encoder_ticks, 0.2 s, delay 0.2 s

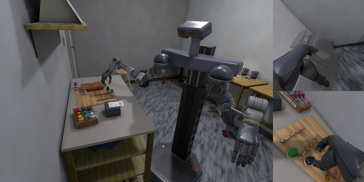R joints 99 61 -31 60 62 -94 -55, 251 -706 106, 1 0 -100, 99 -11 1, 32, tips 15 23 125, 24 71 126, 7 70 126, -10 40 66, -21 39 60. L joints 99 37 -42 128 56 -99 -5, 341 418 172, 20 4 -98, -96 -17 -20, 96, tips 15 12 123, 21 -106 124, 4 -106 125, -13 -107 122, -28 -104 102. Torso joints 519. Base. Camera 975 439 680, -63 -64 -44, -72 69 3
3171,2740,1692,2727,2759,982,1420,32,15,23,125,24,71,126,7,70,126,-10,40,66,-21,39,60,3174,2470,1568,3510,2684,918,1995,96,15,12,123,21,-106,124,4,-106,125,-13,-107,122,-28,-104,102,519,0,0,2048

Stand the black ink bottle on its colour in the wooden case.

3177,2742,1693,2699,2762,982,1381,33,15,23,125,24,71,126,7,70,126,-10,40,66,-21,39,60,3174,2470,1568,3510,2684,918,1995,96,15,12,123,21,-106,124,4,-106,125,-13,-107,122,-28,-104,102,519,0,0,2048
